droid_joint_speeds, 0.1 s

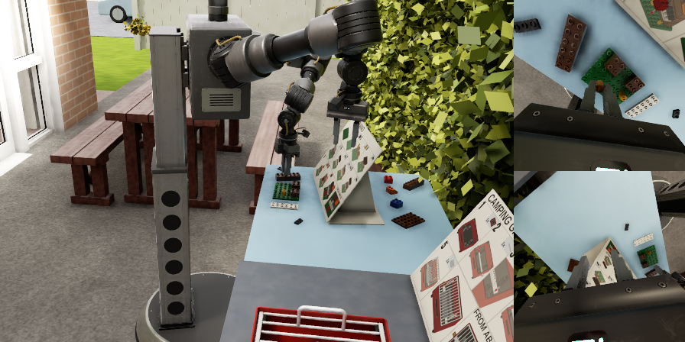R joints 122 46 -119 136 -71 11 116, 395 -300 317, 0 0 -100, -86 51 0, 41. L joints 80 -1 -121 118 -67 -23 40, 307 56 73, 0 1 -100, 23 -97 -1, 15. Torso joints 788. Base. Camera -80 -1591 804, 15 90 -40, 99 -15 3

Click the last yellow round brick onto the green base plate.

[0.00, 0.00, 0.00, 0.01, 0.00, 0.00, 0.01, 0.63, -0.10, 0.00, -0.05, -0.11, 0.05, -0.07, -0.11, 1.00, 0.001, 0.000, 0.000, 0.00]
